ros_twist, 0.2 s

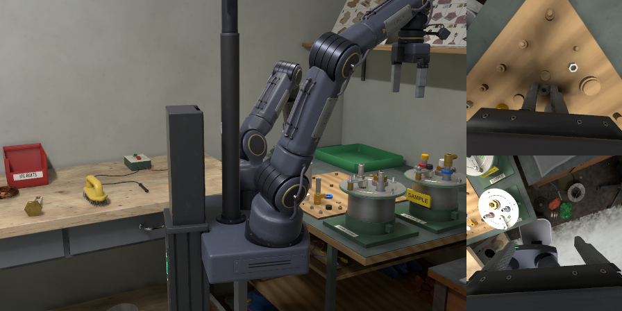R 413 -161 495, 0 0 -100, 0 -100 0, 110. L 342 544 21, 0 0 -100, 54 84 0, 22. Base. Camera -293 -1360 655, 19 95 -25, 98 -20 -1

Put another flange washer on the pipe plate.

right_twist: {linear: {x: 0.000, y: 0.000, z: 0.000}, angular: {x: 0.00, y: 0.00, z: 0.00}}
right_gripper: {position: 0.110}
left_twist: {linear: {x: 0.000, y: 0.001, z: -0.001}, angular: {x: 0.00, y: 0.00, z: 0.00}}
left_gripper: {position: 0.000}
cmd_vel: {linear: {x: 0.000, y: 0.000}, angular: {z: 0.00}}
